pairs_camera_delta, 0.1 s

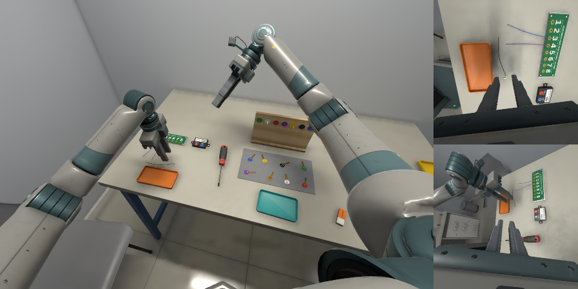R 1 -149 675, -60 77 23, 28 -7 96, 16. L -205 40 757, 9 63 77, 9 -78 62, 32. Camera 1442, 0 -69 -72

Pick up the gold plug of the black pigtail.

R: position x=-31 y=-1 z=+12 rotation rx=-6.1 ry=+1.8 rz=-4.6 | L: position x=+7 y=+12 z=+22 rotation rx=-4.1 ry=-0.9 rz=+7.1
